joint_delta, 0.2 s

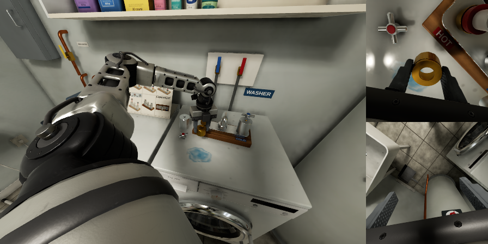R joints -12 133 39 94 -45 104 -151, 359 -310 420, 0 0 -100, 0 100 0, 110. L joints 109 70 -122 100 -86 75 94, 421 383 85, 0 0 -100, 91 -41 0, 48. Torso joints 438. Base. Head 55 38. Camera 90 71 474, 46 64 -61, 82 -58 0

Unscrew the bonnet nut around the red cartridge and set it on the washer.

L475495497493491474446490 B500500500
